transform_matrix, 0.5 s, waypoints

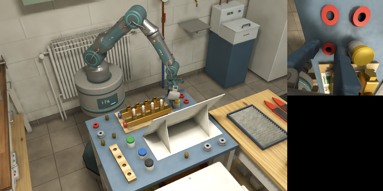R 383 378 872, 0 -1 -100, 95 -32 0, 44. Base. Camera 1512 -313 1973, -72 31 -63, 43 90 -5
matrix: 0.324 0.946 0.002 0.383 0.946 -0.324 -0.006 0.378 -0.005 0.004 -1.000 0.872; gripper: 0.044
base: 0.000 0.000 0.000

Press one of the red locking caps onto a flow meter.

matrix: 0.324 0.946 0.002 0.383 0.946 -0.324 -0.006 0.377 -0.005 0.004 -1.000 0.873; gripper: 0.024
